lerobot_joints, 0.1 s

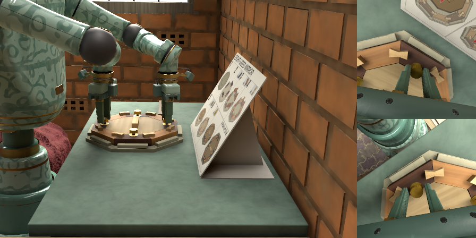R joints 76 4 -106 109 96 -97 150, 277 39 879, 0 0 -100, 19 98 0, 34. L joints 66 18 -79 83 97 -107 123, 479 67 880, 0 0 -100, 44 -90 0, 24. Torso joints 375. Base. Camera 650 -1239 1284, -10 95 -29, 99 11 2
{"right_j1.pos": 76.4, "right_j2.pos": 4.2, "right_j3.pos": -106.0, "right_j4.pos": 109.2, "right_j5.pos": 95.7, "right_j6.pos": -96.7, "right_j7.pos": 150.0, "right_grip.pos": 31, "left_j1.pos": 66.4, "left_j2.pos": 17.8, "left_j3.pos": -78.8, "left_j4.pos": 82.6, "left_j5.pos": 96.7, "left_j6.pos": -106.8, "left_j7.pos": 122.9, "left_grip.pos": 22, "t1.pos": 374.6, "forward.pos": 0.0, "left.pos": 0.0, "turn_left.pos": 0.0}

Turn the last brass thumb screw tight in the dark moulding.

{"right_j1.pos": 75.9, "right_j2.pos": 4.4, "right_j3.pos": -105.4, "right_j4.pos": 108.9, "right_j5.pos": 95.8, "right_j6.pos": -97.5, "right_j7.pos": 122.0, "right_grip.pos": 35, "left_j1.pos": 66.0, "left_j2.pos": 17.7, "left_j3.pos": -78.2, "left_j4.pos": 82.6, "left_j5.pos": 96.5, "left_j6.pos": -107.3, "left_j7.pos": 106.1, "left_grip.pos": 17, "t1.pos": 374.6, "forward.pos": 0.0, "left.pos": 0.0, "turn_left.pos": 0.0}
